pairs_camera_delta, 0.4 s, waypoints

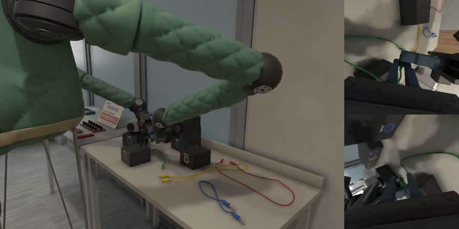R -75 123 1272, -15 52 84, 15 85 -50, 26. L -100 122 1275, 39 81 -44, 14 -52 -84, 16. Base. Camera 539, 0 -97 -24

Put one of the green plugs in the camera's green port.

R: rotation rx=+0.1 ry=+0.0 rz=+0.0 | L: position x=-7 y=-55 z=+32 rotation rx=+10.2 ry=-12.3 rz=+0.4 grip=-16 | base forward=+0 left=+0 turn_left=+0.0
